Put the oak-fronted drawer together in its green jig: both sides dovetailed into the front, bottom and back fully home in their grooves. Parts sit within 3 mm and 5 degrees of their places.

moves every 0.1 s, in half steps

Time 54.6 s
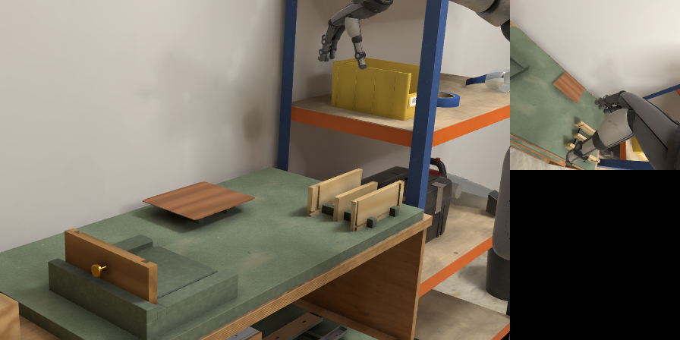C517 R542552583500600500438500578081t513490603i518589604m503590605r489590602e625532589

hold
B500500502
B501501508
B502503517
R497500499 B503505525
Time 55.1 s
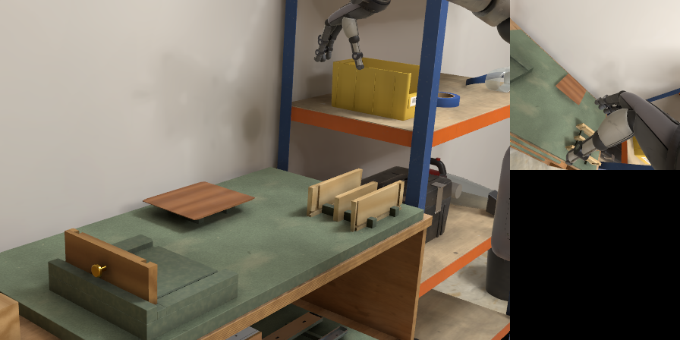C517 R539552580500600500435500576081t513490603i518589604m503590605r489590602e623532589

B504506533
B505507541
B506508548
B506510555
B507511561
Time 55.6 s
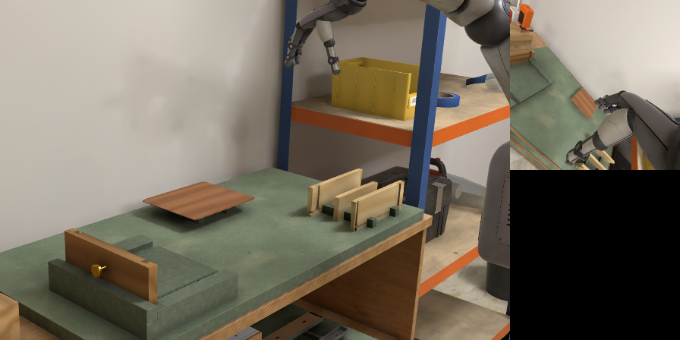C517 R526552564500600500424500565081t513490603i518589604m503590605r489590602e607532585

B507512566
B508512571
B508513575
B509514579
B509515581
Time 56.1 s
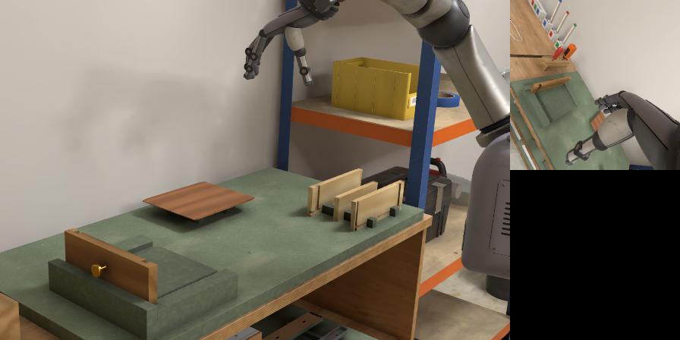C517 R510552529500600500408500540081t513490603i518589604m503590605r489590602e583532574

B509515583
B509515583
R503498498 B509514583
B509514582
B509514581
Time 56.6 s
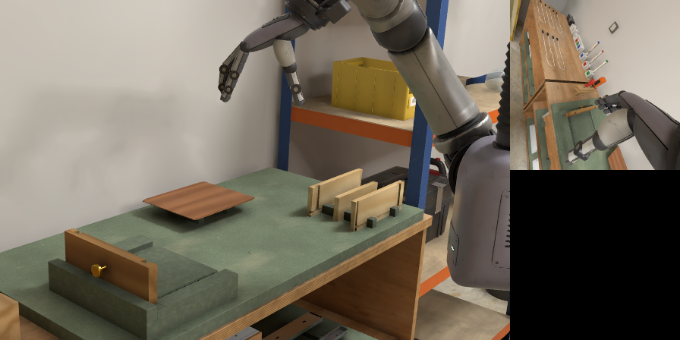C517 R505552489500600500400500510081t513490603i518589604m503590605r489590602e560532555

B509514578
B509513575
B508513570
B507512565
B507511560
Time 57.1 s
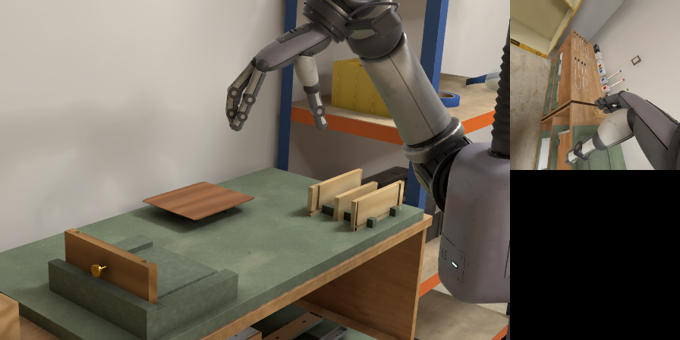C517 R510552454500600500401500483081t513490603i518589604m503590605r489590602e546532532

B506509554
B505508547
B504507539
B504505532
B503504524
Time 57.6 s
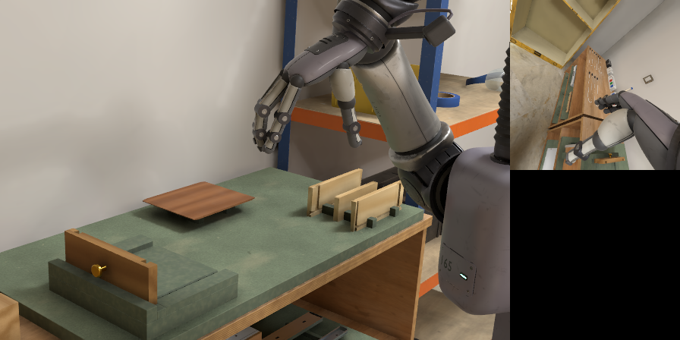C517 R517552435500600500405500468081t513490603i518589604m503590605r489590602e541532517

B502502515
B501501507
hold
hold
hold
hold
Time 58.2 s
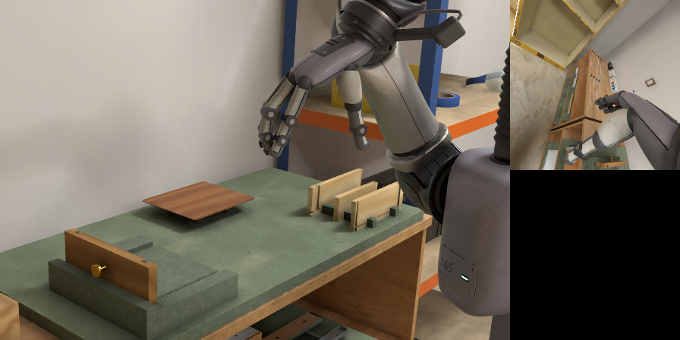C517 R518552433500600500406500466081t513490603i518589604m503590605r489590602e540532514

hold
R500504500503500501500
R498510504505500501500
R493522508510502501500
R490532515514502501500e503498501
R484544521522504501500e504498500
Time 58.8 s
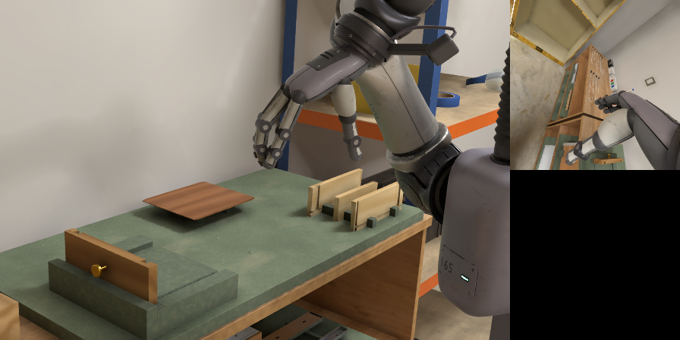C517 R517556435499600507406502467081t513490603i518589604m503590605r489590602e539532514

R482554529527504503500e506496499
R477564536533506502500e502498496
R474572547538508501500e503498498
R469578559543510498500e505498497
R467582574546512496500e505498497
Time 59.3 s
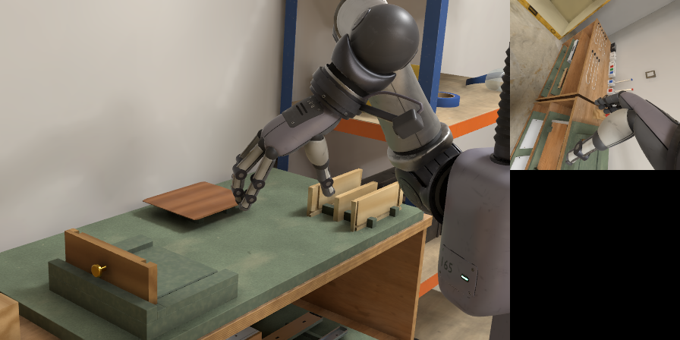C517 R511572446500594534404509474081t513490603i518589604m503590605r489590602e540531514

R466584589552514494500e506498499
R467586607555518492500e504498500
R467584623559520490500e506496499
R472578640561524486500e507496500
R479570657561530481500e507496500
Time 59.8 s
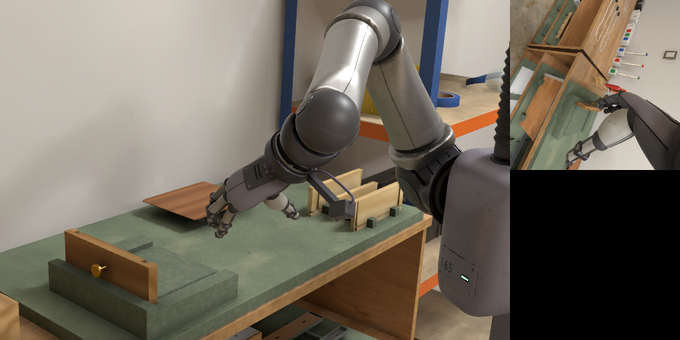C517 R504590474514570570403524496081t513490603i518589604m503590605r489590602e542530514

R492560671561536477500e506494503
R505546682560540472500e507494505
R521534691557546467500e509494504
R541518693555552464500e510492506
R565504693552558461500e511492507
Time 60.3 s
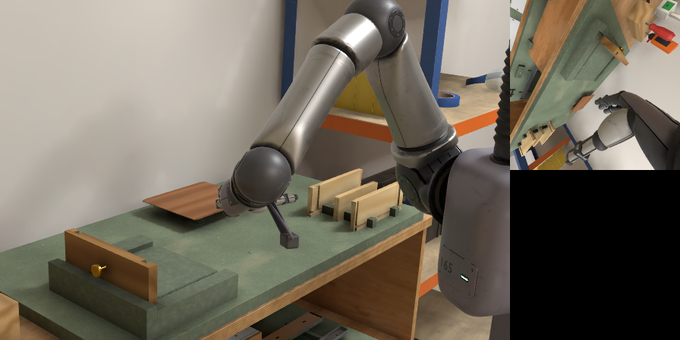C517 R508597516553526581417537542081t513490603i518589604m503590605r489590602e543529515

R587490685545564458500e514490508
R607480671538570458500e515490510
R615476653529572467500e516490512
R592486645519562494500e515490514
R536508648512538537500e515490514
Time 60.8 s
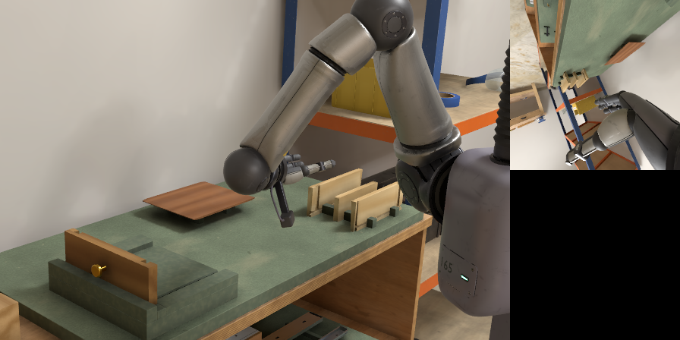C517 R530593552589496545459536584081t513490603i518589604m503590605r489590602e547527518

R470524658508510578500e513490515
R417526658508488602500e512492516
R390514650506474607500e511492519
R380502636500466601500e510492522
R379492618493460592500e508494523
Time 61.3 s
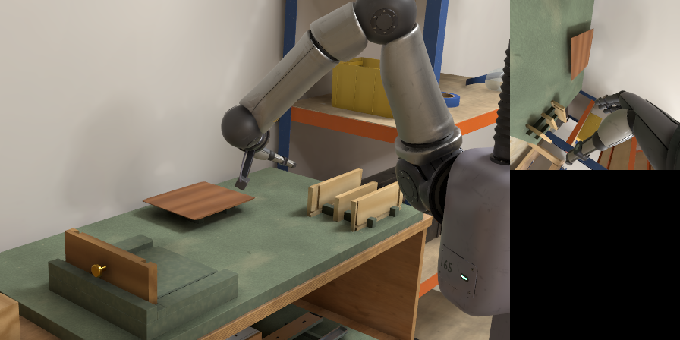C517 R510599586565554553439496579081t513490603i518589604m503590605r489590602e549525522

R382486600487456579500e505494525
R390482581481456568500e503496526
R404478566476456560500e503496526
R420478553474458552500e502498524
R438478540472460544500e502498524
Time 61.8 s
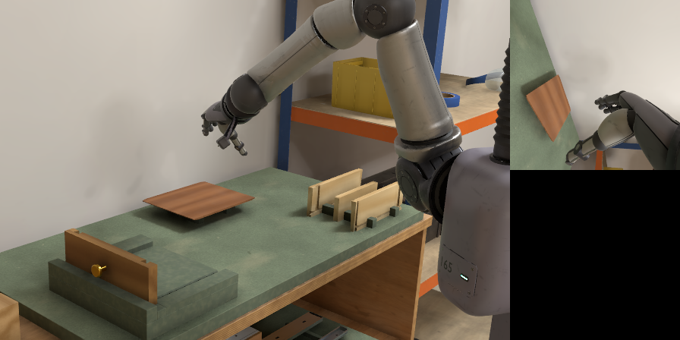C517 R487597603515583554424475560081t513490603i518589604m503590605r489590602e549524528

R457480529469462534500e501500522
R478484526467468526500e500500521
R502486529466474517500e499500522
R525486536467482510500e497502523
R550488543468492504500e494502522
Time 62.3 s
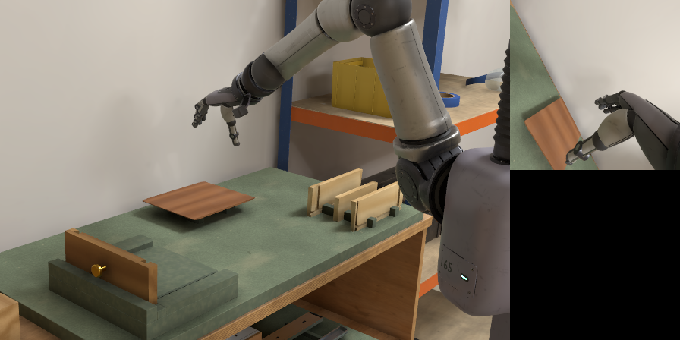C517 R485594610492595531417476550081t513490603i518589604m503590605r489590602e549524533

R570488550470500501500e490504519
R581486548476504498500e488506516
R585484544479508496500e486506512
R583482536481510495500e487506510
R578480527481510495500e489506509
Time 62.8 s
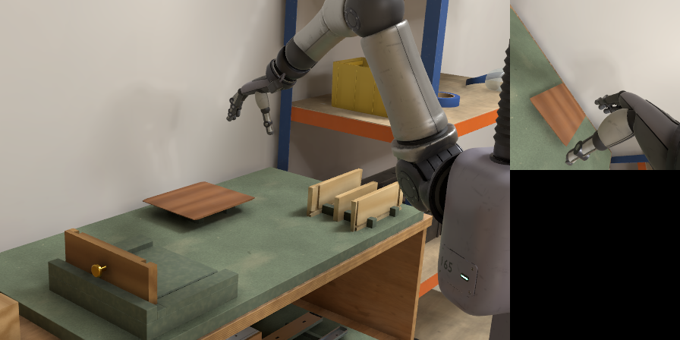C517 R503591620495599513419488557081t513490603i518589604m503590605r489590602e547525536

R573480518483508494500e489506509
R565482513485508495500e491506508
R556484509487508494500e491504505
R546486504490508494500e493504504
R536486502491506496500e495504503
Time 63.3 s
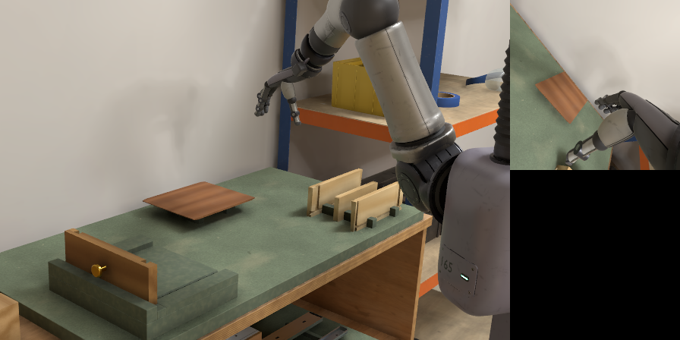C517 R516588623499600502422498563081t513490603i518589604m503590605r489590602e545526538

R527490498e495502503
R516494500497502499500e497502502
R508496498
hold
R501498497
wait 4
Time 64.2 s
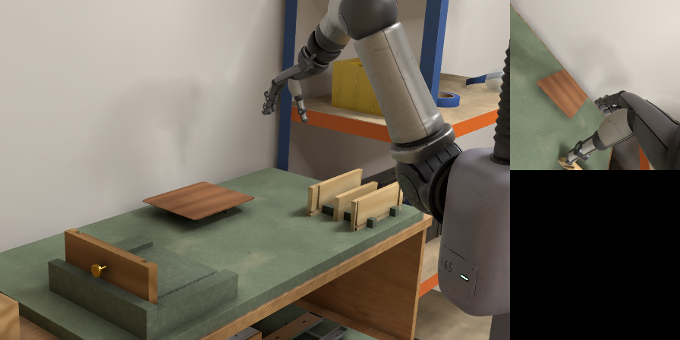C517 R519587623500600500423500564081t513490603i518589604m503590605r489590602e545526538

R500498496
hold
hold
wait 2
R514508513t500508501i500492501m500492500r500492500e494506517
R531522530t500512501i500488501m500488500r500488500e491510537
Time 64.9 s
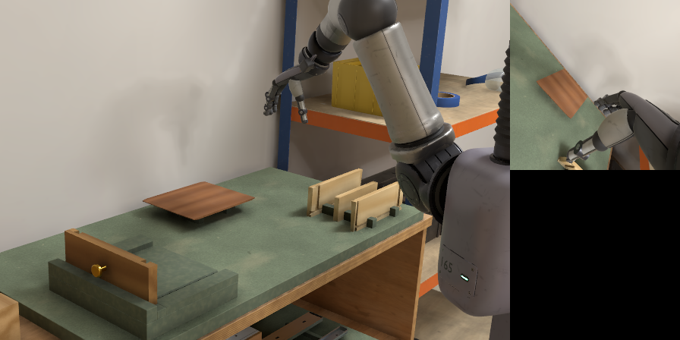C517 R520587623500600500423500564081t513491604i518587605m503588605r490588602e544527538

R554542554t500512501i500487501m500488500r500488500e488516564
R569556571t500512500i500489500m500488500r500488500e482528586
R580570583t500512500i500489500m500488500r500488500e483542604
R585578588t500511500i500490500m500488500r500489500e487554614
R584588586500500500500t500505500i500498500m500499500r500495500e491566618
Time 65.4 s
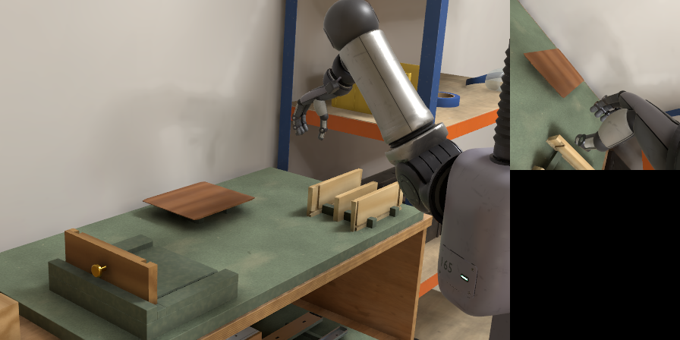C517 R536602641500600500423500564042t513512605i518566606m503566605r490567602e541534557

R582594582t501518497i500491499m500495499r500496500e495578616
R576594576t500500499i500498500m500499500e500588608
R569590569t501512498i500490498m500493499e507588597
R554572554t499494501i500502500m500499500e509578576
R540554537e507564553
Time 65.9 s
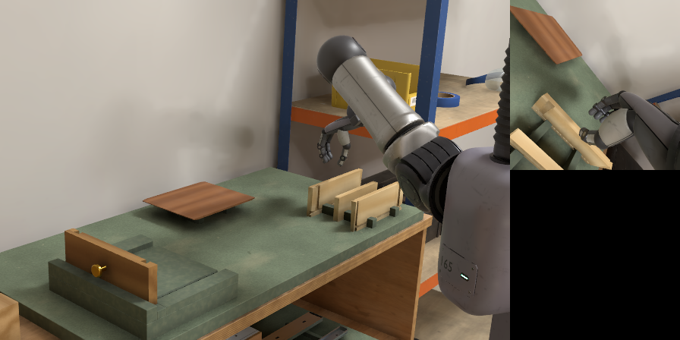C517 R551621657500600499423500564030t513520604i518561605m503563605r490564602e541552580

R523530519e502540529
Rt500497500
hold
hold
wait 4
R501510502500502500500t500504500i500496500m500496500r500495500
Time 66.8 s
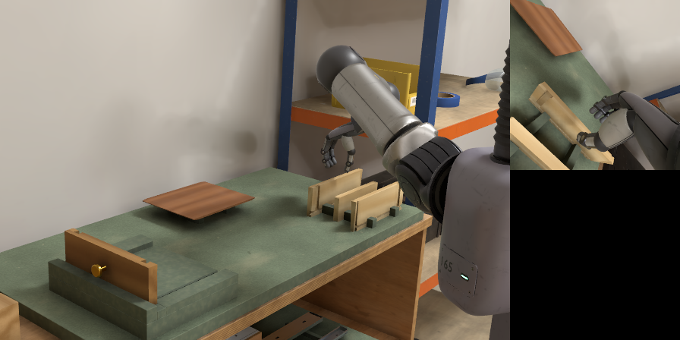C517 R553624659500600500423500564037t512515604i518564605m503564605r490564602e542556584

R502524503t500505500i500495500
R501540502i500495500m500496500r500495500
R500546500t500504500i500495500m500496500r500495500
R501542497t500503500i500495500m500496500r500495500
R501536497t500503500i500495500m500496500r500495500
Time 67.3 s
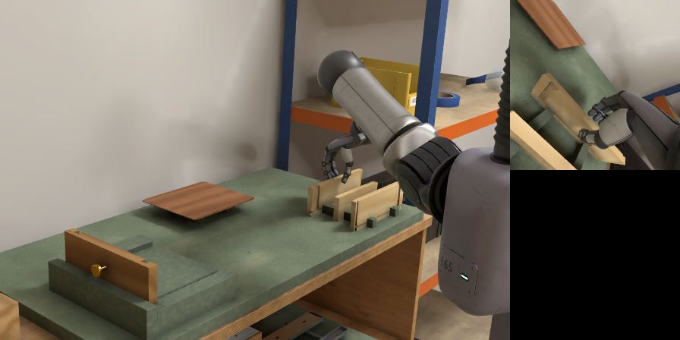C517 R554632660500600500424500565024t513521604i518556605m503557605r490556602e543559586

R499524498t500504500i500495500m500496500r500495500
R499514498t500504500i500495500m500496500r500495500
Rt500504500i500495500m500496500r500494500
Rt500504500i500495500m500496500r500494500
Rt500504500i500494500m500496500r500499500
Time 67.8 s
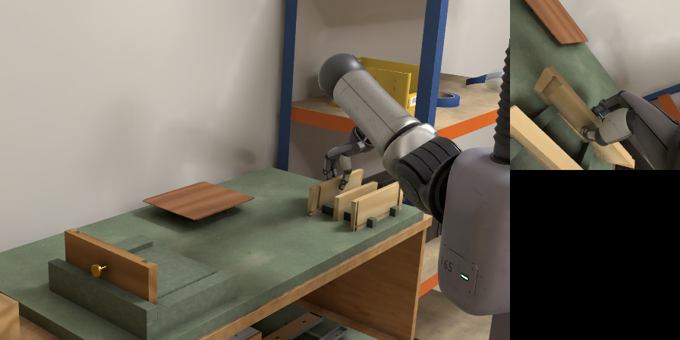C517 R553636660500600500424500565012t513526604i518549606m503551605r489548603e543561587

Rt500504500i500499500m500496500
Rt500499500m500495500
R501496497t500501500i500498499m500499500r500498499
R501478497t500506498i500493498
R501452497t501511497i499491498m500499499
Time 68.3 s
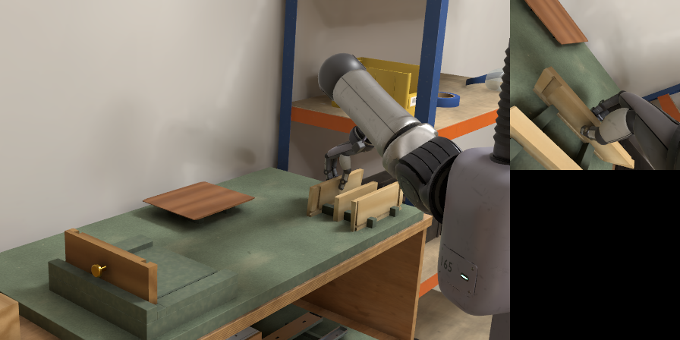C517 R553635660500600500424500565010t513526605i518548606m503549606r489548602e543560587

R501418497i499492498
R499390494500498500500m500498499
R486380476500484500500
R473388453500468500500e484460461
R457420425500448500500
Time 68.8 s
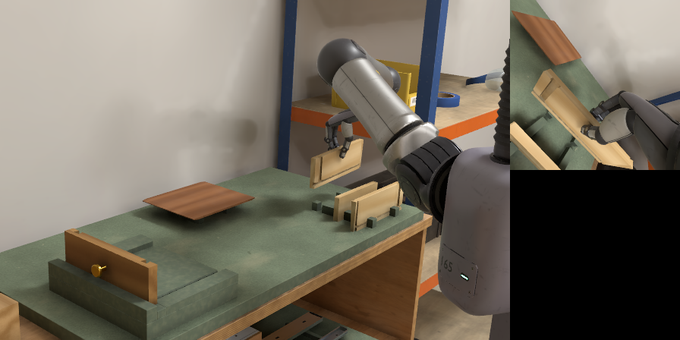C517 R552614656500600500419500558008t513527605i517547606m503548605r489548602e541552580

R446454406500436500500
R439478397500428500500
R437486393500426500500
R437488393498424501500e478474450
R438488392498424501500e477478448
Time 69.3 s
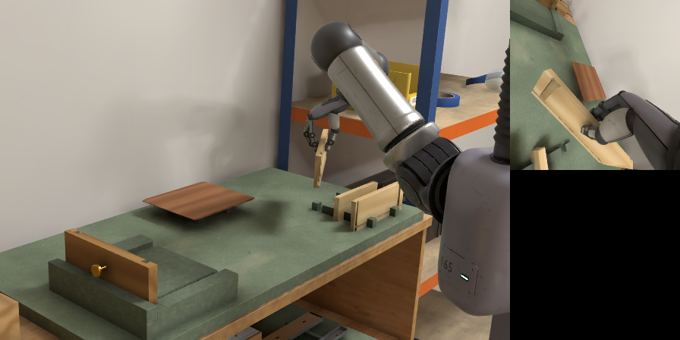C517 R539607635500600501400500509008t513527605i517547606m503548605r489548602e537544569

R438488392497424499500e476480447
R437488391499424498500e478482441
R437488391500424500500e479482438
R437490391498424501500e479486438
R438492392498424501500e493478439
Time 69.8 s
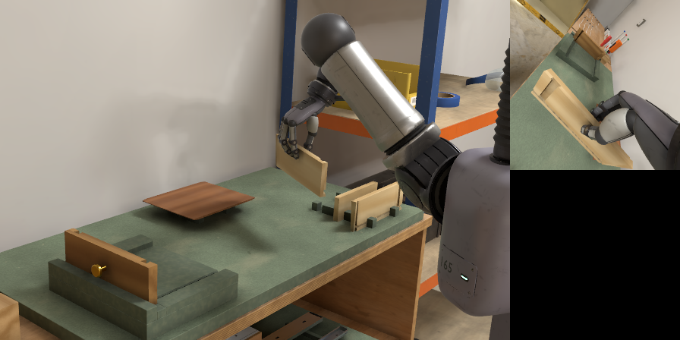C517 R526604611500600500412501453008t513527605i517547606m503548605r489548602e532540555

R437494393498424501500e503472441
R437492393498424501500e507474440
R439492394500426500500e515472445
R439492394500426500500
R439494394500426500500
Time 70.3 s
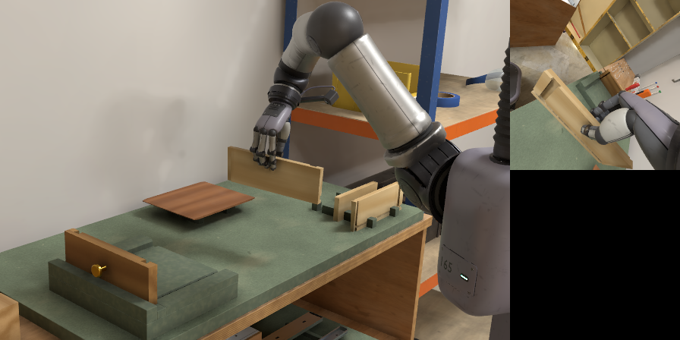C517 R512603587501600500452501412008t513527605i517547606m503548605r489548602e533534542

R439494394498426501500e508488458
R439496394498426501500e508492461
R439496394498426501500e508492470
R439496394500426500500e501498474
R439498394500426500500e499500482
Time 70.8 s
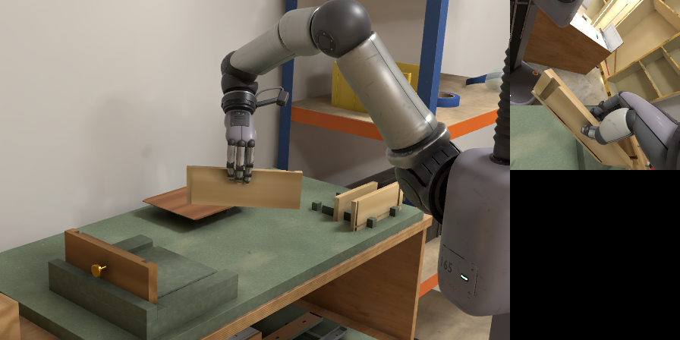C517 R498603564501600500509500400008t513527605i517547606m503548605r489548602e534532533

R439498394500426500500e495504487
R441498393498426501500e490506499
R442498395498428501500e485512511
R446498402498432501500e479516516
R449498411498438501500e473524513
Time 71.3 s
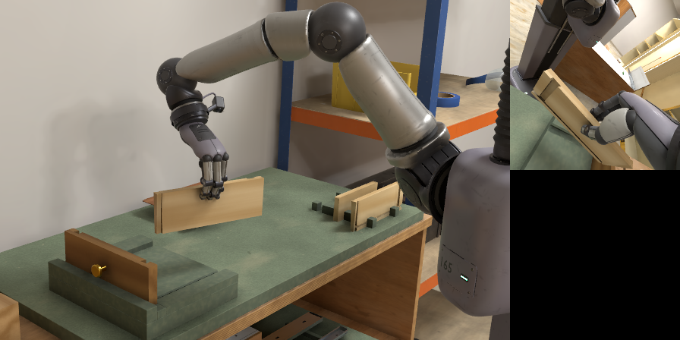C517 R485603541501600501561500421008t513527605i517547606m503548605r489548602e532534532

R459498429498450501500e472524511
R471498445498464501500e477520508
R484498468499480503500e488512507
hold
hold
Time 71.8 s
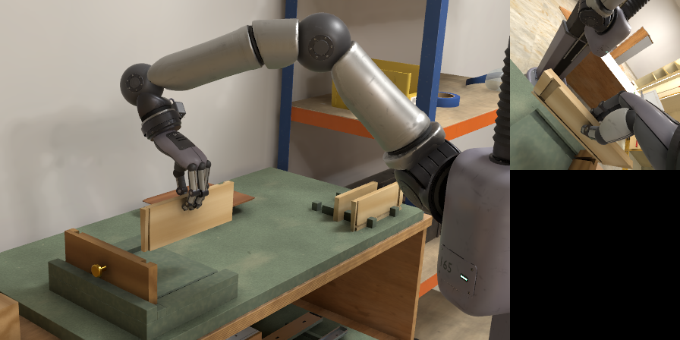C517 R478603530500600500580500440008t513527605i517547606m503548605r489548602e527538534

hold
hold
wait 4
R504496500
hold
hold
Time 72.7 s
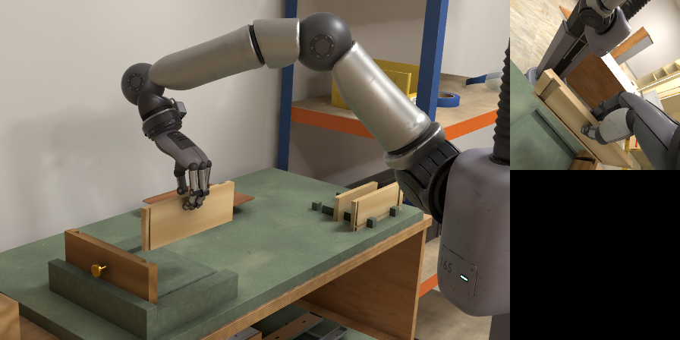C517 R479603530500600500580500440008t513527605i517547606m503548605r489548602e528538534

hold
hold
R504504500501502497500
R505510501502504496500
R505512501504506495500
R505510501
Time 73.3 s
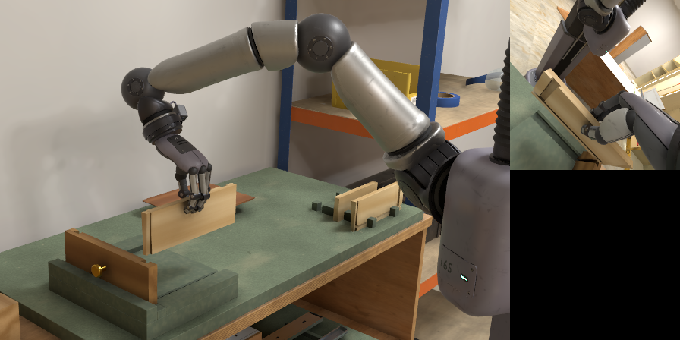C517 R479605530502600502578499438008t513527605i517547606m503548605r489548602e527538534

R504510500502504499500
R503512498t500509497m500498498
R502514499
R502516499
R502518499
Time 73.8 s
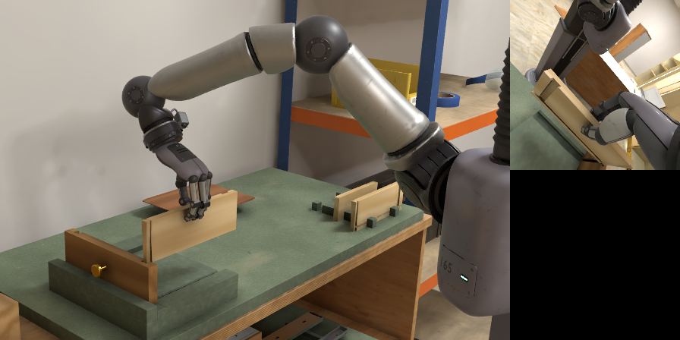C517 R479608530503600502578499437008t512527604i517547606m503548604r489548602e527539534

R502520499
hold
hold
R503500498
hold
hold
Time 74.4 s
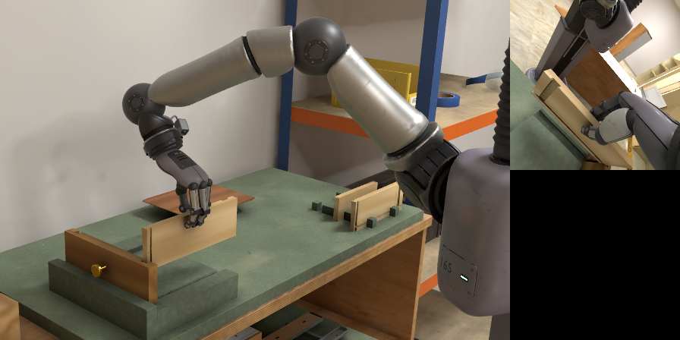C517 R480611530502600502578499437008t512527604i517547606m503548604r489548602e526540534

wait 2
R501510497499500498500
R499526498
R499542498i500492497m500499500
R500548500
R503552498e483520494
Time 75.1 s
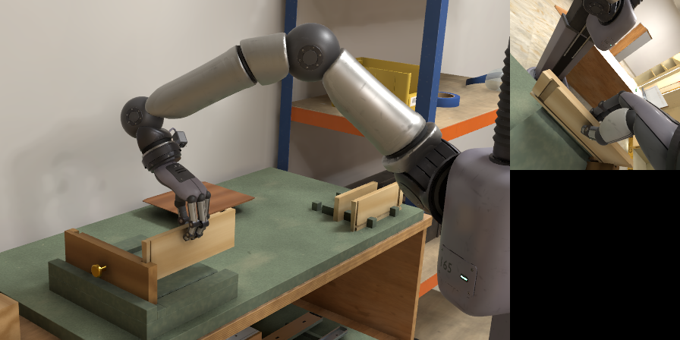C517 R479617530503600501578498437008t512527604i518547606m503548604r489548602e523543535

R503552498
R502548499
R501540497
R502524499
hold
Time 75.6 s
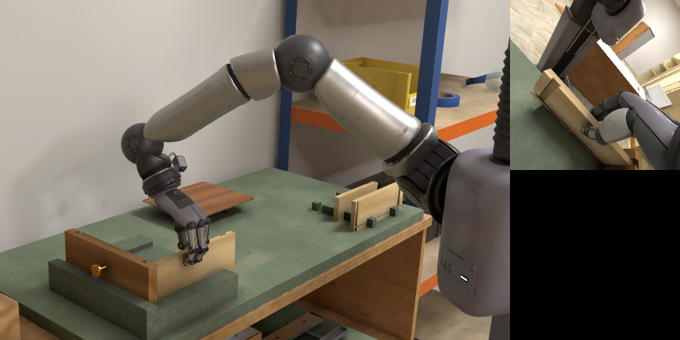C517 R479627530503600501578498437008t512527604i518547606m503548604r489548602e520547534

R502502499
R502502499
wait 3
R502500499t500505499i500496499r500500501
Rt500501500i500499500m500499500r500500501
R502498499t500498500i500501500m500502500r500502500
R502492499t500497500i500503500m500503500r500503499
R502472499t500496500i500504500m500505500r500504499
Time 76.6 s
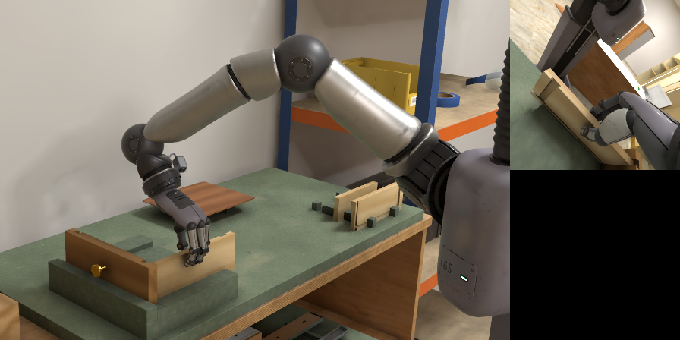C517 R479627530503600501578498437012t512525604i518549606m503550604r489550602e520547534

R505448501500502500500t500493500i500512499m500508500r500509500
R519426517500516500500t500490500i499515499m500512501r500512500
R537418536500532500500t500493500i499511499r500510500e553444520
R560440565500554500500r500506500e570436534
R579468586500572500500r500503500e578438543
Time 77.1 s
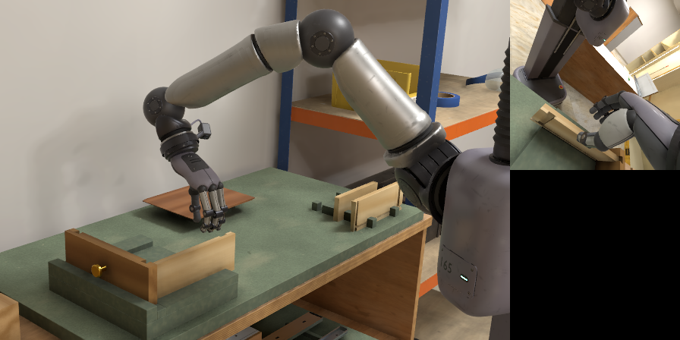C517 R486613538503600501561499421036t512515605i517564605m503563605r489563602e529537538

R591492598500582500500m500501500
R594500600500586500500e582454543
R595500598502586499500e566464515
R593500599502586499500e540476486
R593500599502584499500e515488473
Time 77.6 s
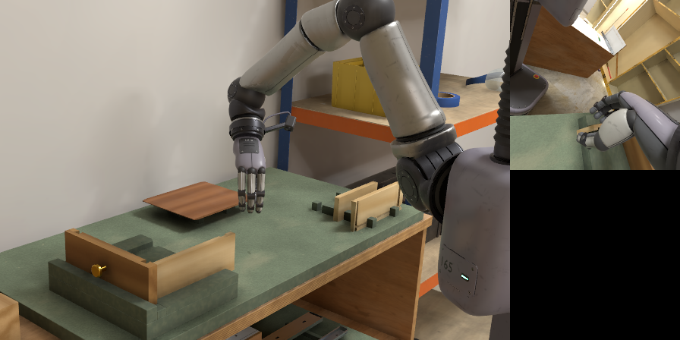C517 R507613561503600498499498400037t512514605i517564605m503563605r489564602e545527545

R592502600503584501500e496498477
R593502601503584501500e487506494
R593504601503586501500e486510512
R593506601502586499500e483514531
R593508601502586499500e484518544
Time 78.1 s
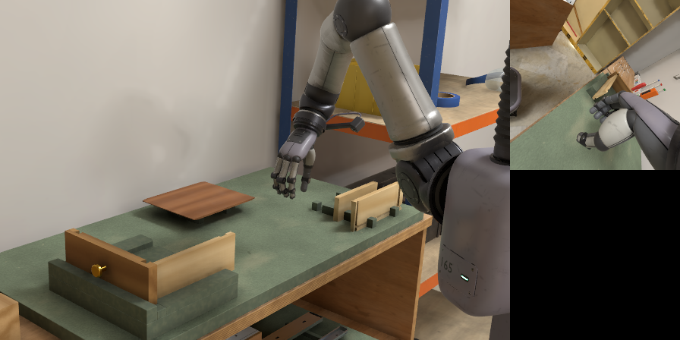C517 R527614584500600498437498422037t512514605i517564605m503563605r489564602e544528545

R593510601503586498500e491520556
R593512599503586498500e487528563
R593514599502584499500e493530568
R592516600502584499500e492540574
R593516601501584497500e495544576
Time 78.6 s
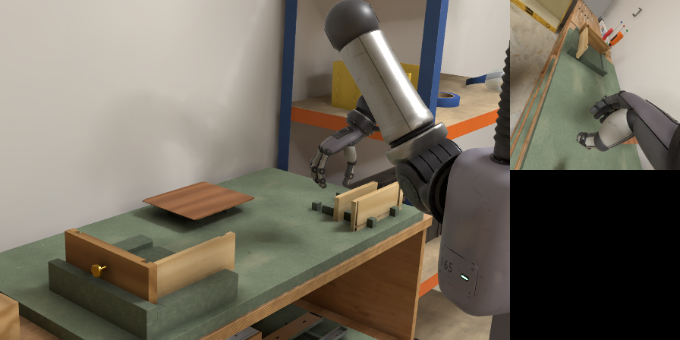C517 R547617607499600498402499478037t512514605i517564605m503563605r489564602e542534559

R593518601501586497500e492554578
R592518600502586499500e495558576
R591520598503586498500e496564574
R587518595503582498500e501564566
R580516588502576499500e503564561
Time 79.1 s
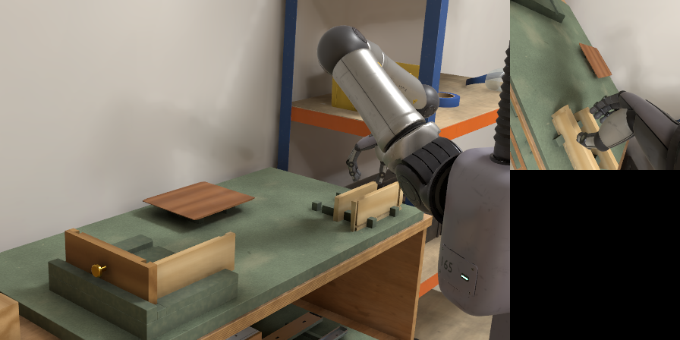C517 R567621630500600499409500542037t512514605i517564605m503563605r489564602e541547575

R564514572502562499500e500560548
R546510552502546499500e501544534
R525506527502526499500
R510502510
hold
